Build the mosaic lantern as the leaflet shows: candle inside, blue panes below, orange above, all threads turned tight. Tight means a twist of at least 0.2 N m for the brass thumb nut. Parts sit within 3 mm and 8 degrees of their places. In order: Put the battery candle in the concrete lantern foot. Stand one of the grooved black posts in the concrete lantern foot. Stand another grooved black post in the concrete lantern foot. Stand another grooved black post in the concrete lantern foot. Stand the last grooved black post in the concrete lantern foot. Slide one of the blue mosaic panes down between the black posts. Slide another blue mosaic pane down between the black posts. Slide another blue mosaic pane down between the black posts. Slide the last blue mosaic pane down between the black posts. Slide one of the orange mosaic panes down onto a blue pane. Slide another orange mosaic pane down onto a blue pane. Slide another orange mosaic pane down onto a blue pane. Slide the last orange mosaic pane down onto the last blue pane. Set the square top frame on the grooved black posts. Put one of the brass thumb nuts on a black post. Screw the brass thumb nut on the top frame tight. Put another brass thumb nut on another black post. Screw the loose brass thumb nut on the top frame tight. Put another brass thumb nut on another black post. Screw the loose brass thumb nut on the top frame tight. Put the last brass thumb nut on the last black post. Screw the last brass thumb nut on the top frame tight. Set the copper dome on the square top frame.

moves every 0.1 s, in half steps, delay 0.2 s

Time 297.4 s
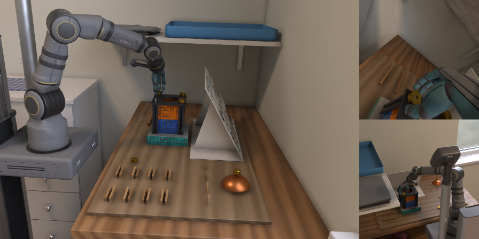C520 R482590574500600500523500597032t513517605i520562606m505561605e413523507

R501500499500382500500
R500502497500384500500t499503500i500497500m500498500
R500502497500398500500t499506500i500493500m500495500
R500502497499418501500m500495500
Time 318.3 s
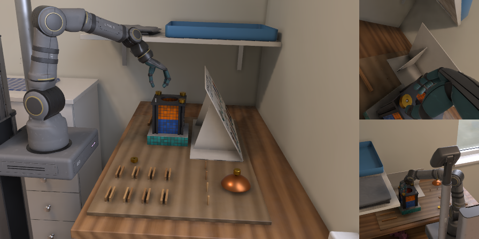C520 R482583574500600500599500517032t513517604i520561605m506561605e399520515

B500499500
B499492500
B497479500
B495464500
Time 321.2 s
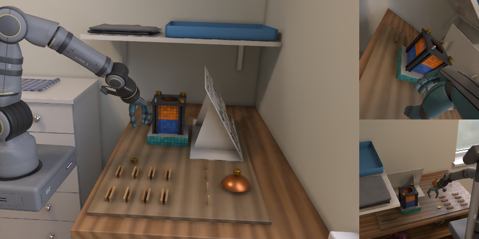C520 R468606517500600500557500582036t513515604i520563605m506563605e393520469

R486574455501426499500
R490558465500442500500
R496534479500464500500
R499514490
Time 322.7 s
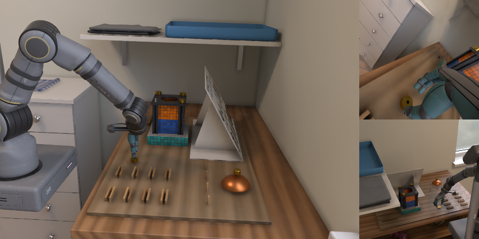C520 R465626505500600500492500600036t513515604i520563605m506563605e415529458

R501534493499500501500t500505500i500495500m500495500
R501528496t500505500i500495500
R499516499t500504500i500494500m500495500
Rt500504500i500494500m500495500
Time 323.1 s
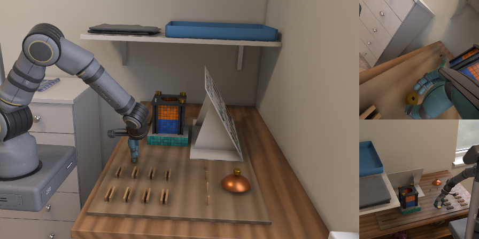C520 R466631504500600500492500600029t513518604i520560605m506560605e417531457

Rt500504500i500494500m500495500
Rt500504500i500494500m500495500
Rt500501500i500499500m499500500
Rt500505499i499498499m500499499
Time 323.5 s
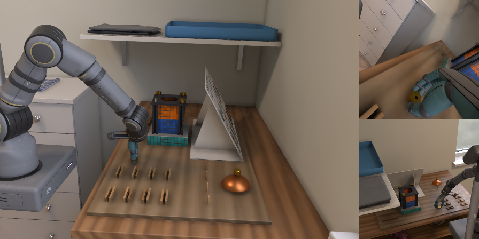C520 R465632504500600500492500600021t513522605i520554606m506555605e418531457

Rt501510497i499497498m500497498
Rt501511497i499495498m500495498
hold
R500496500i499494499m500494499
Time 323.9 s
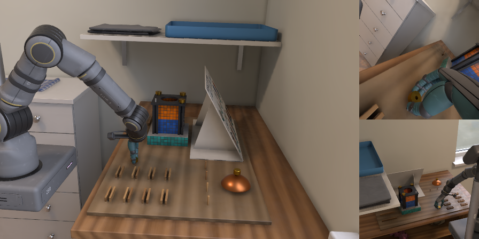C520 R465632504500600500492500600019t513523604i520553605m506555605e418531457

R500476500
R501452501
R503422506500498500500
R506400511500496500500
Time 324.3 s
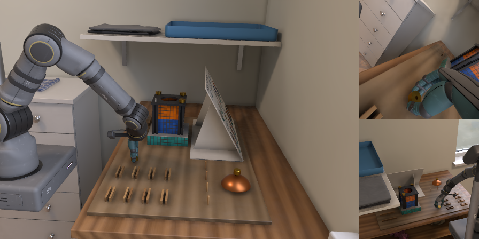C520 R465630504500600500492500600018t513523604i520553606m506555606e418531457

R510388521500492500500
R513390533500488500500
R517396548500484500500
R521404561500480500500
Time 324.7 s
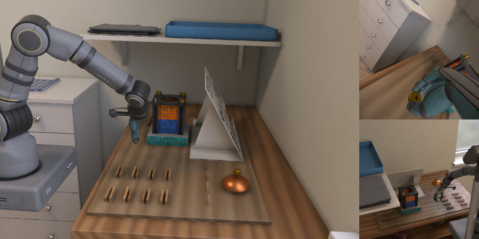C520 R467611507500600499488501599018t513523604i520553606m506554606e409526460

R527418575501476501500
R533432586501472501500
R535446595501468501500
R535456600501468499500
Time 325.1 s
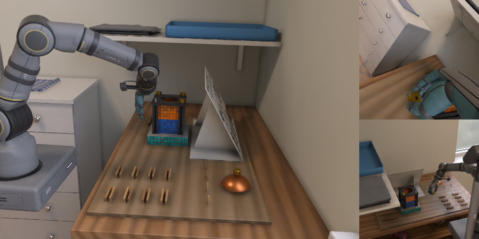C520 R471594520500600499475501597018t513523604i520553606m506554606e410526464

R538462603501466499500
R537468602501468499500
R531482582501474499500
R523494559501482499500
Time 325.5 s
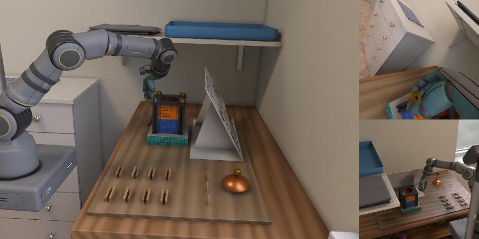C520 R477586539500600499454500589018t513523604i520553606m506554606e425536472

R514498531501490499500
hold
hold
R500496497
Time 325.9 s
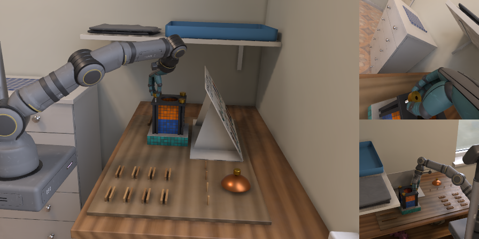C520 R481585549500600499445500583018t513523604i520553606m506554606e434550486

hold
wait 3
R499498496
hold
hold
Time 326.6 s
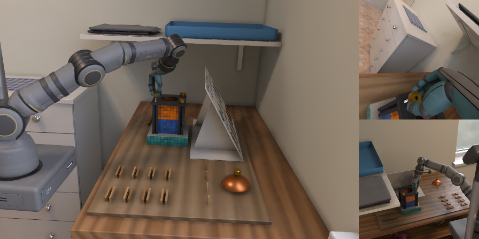C520 R481585549500600500445500583018t513523604i520553606m506554606e434551486

Rm499494497
hold
hold
R499504499
